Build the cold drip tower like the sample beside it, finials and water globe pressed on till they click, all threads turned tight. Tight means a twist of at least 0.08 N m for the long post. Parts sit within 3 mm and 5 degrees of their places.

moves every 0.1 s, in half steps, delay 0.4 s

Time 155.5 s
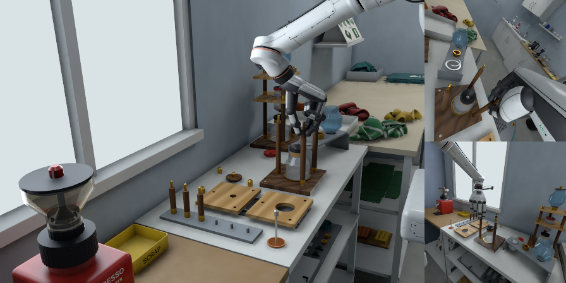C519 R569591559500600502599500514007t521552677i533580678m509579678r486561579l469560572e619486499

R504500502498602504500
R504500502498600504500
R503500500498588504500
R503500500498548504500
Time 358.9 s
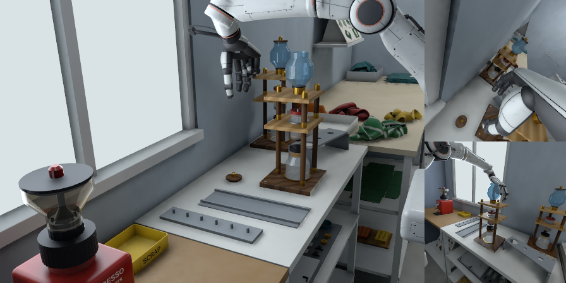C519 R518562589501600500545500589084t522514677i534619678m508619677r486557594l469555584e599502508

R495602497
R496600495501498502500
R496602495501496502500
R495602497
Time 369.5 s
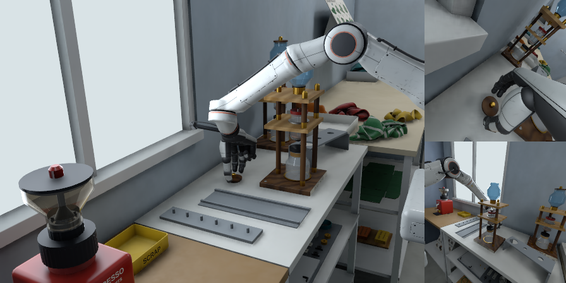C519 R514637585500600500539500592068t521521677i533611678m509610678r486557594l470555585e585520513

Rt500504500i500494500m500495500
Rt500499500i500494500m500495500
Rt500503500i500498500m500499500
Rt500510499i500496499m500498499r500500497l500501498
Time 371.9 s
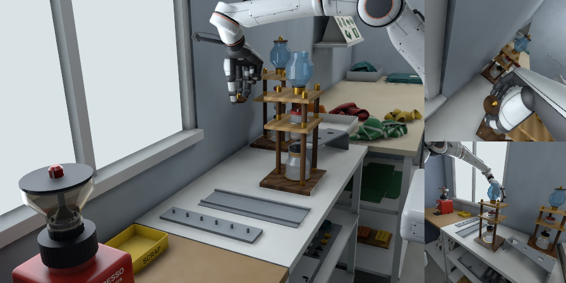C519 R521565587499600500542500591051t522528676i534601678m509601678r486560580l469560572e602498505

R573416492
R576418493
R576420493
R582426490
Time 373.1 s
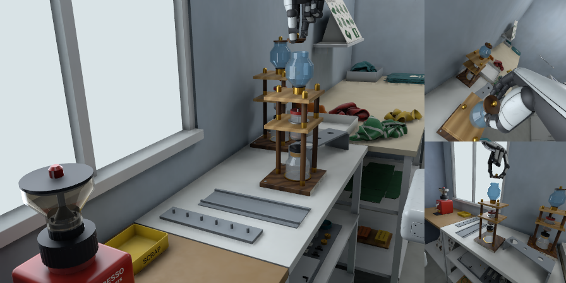C519 R568520579499600500543500590051t522528676i534601678m509601678r486561579l469560572e640478489

hold
R500502500
R499504498
R500504497
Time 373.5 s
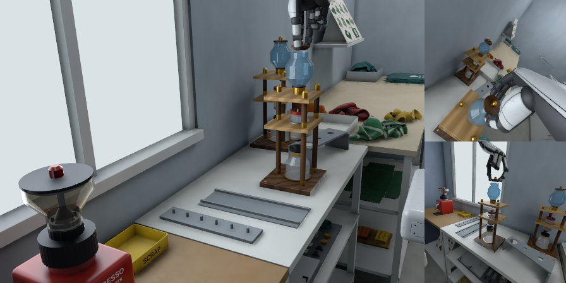C519 R570525579500600500543500590051t522528676i534601678m509601678r486561579l469560572e643477486

R502504499
R503506500
R503510500
R502510499
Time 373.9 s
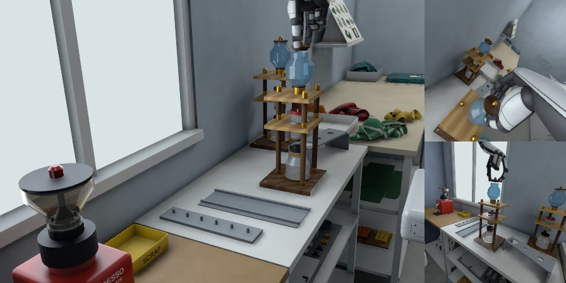C519 R569526579500600500543500590051t522528676i534601678m509601678r486561579l469560572e643477486

R502510499
R502506499
hold
hold
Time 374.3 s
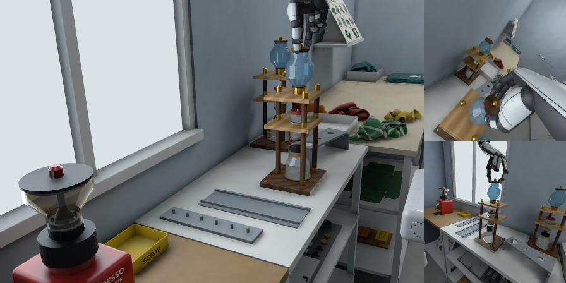C519 R570528579500600500543500590051t522528676i534601678m509601678r486561579l469560572e643477486

R503500500t500512499i499493499m500495499
R503502500t500504500i500498500m500498500
R502500499t500499500i500501500m500501500
R502494499t500499500i500502500
R502468499t500499500i500502500m500502500
R503440497t500498500i500502500m500503500
R505428481t500495500i500507500m500507500r500499502l500499502
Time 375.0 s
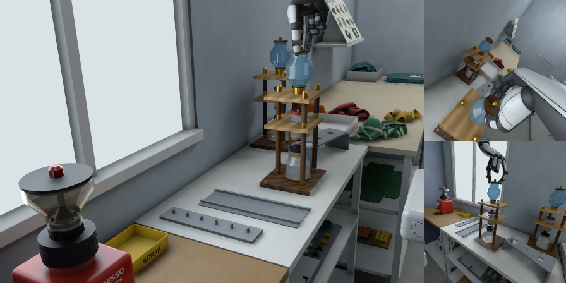C519 R570529579500600500543500590053t522527677i534601678m509601678r486561579l469560572e643477486

R504434461t500490500i500512500m500512500r500495505l500500505
R504444438t500486500i500516500m500516500r500497508l500498505
R500456423t500484500i500517500m500517500r500499505l501497508
R492468414t500489500i500512500m500512500r500500503
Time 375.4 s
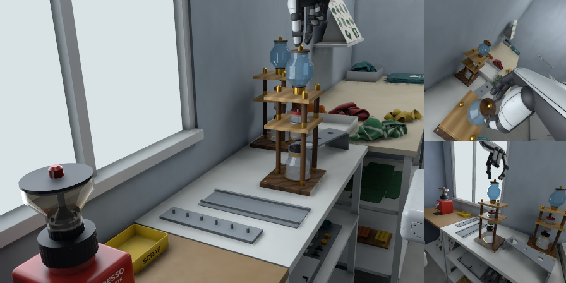C519 R570522578500600500543500590056t522525677i534603678m509603678r486561579l469560572e643477486

R485478412t500495500r500500503l501500503
R483486409l501500503
R483494409r500500503
R486510416r500500503
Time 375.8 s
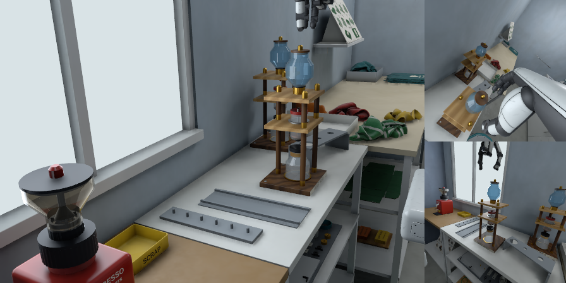C519 R570509564499600501543499590093t522508677i534623678m509623678r486558587l469556580e646477483

R492528429r500500503l500499501
R497538458r500500503
R502536486
R501522502
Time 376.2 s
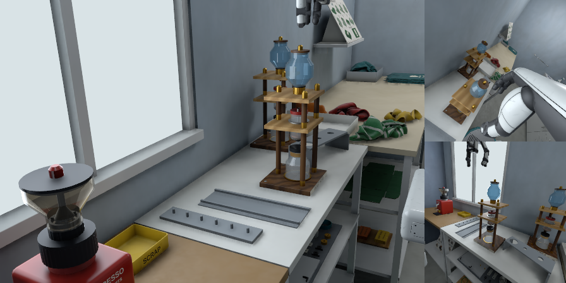C519 R566506544500600501543499590100t522506677i534627678m509627678r486557591l470556584e649477480

Rl501500500
R503500500
hold
hold
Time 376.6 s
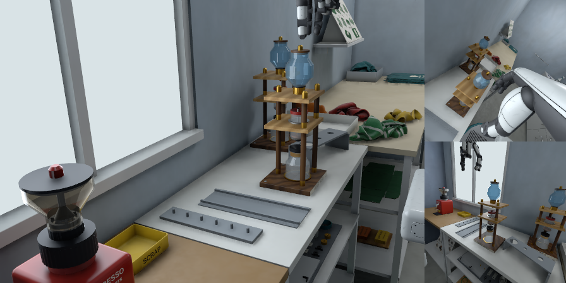C519 R565513536500600501543499590100t522506677i534627678m509627678r486557594l469555585e652476479

hold
hold
hold
hold
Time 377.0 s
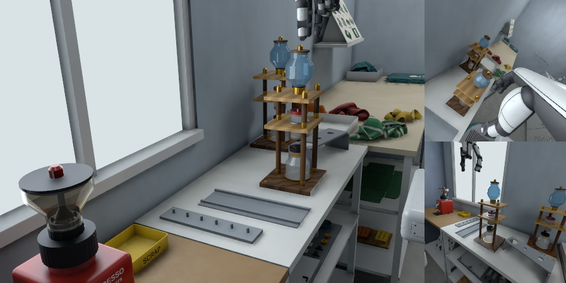C519 R565514536500600500543500590100t522506677i534627678m509627678r486557594l470555585e652476479

hold
hold
hold
hold
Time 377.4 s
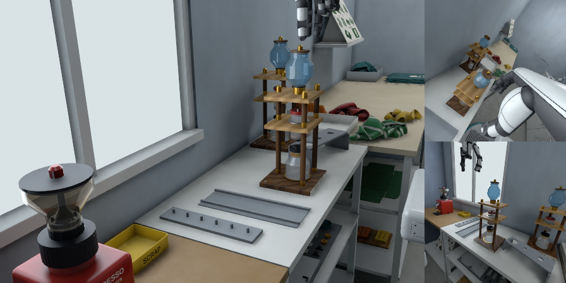C519 R565514536500600500543500590100t522506677i534627678m509627678r486557594l470555585e652476479

done
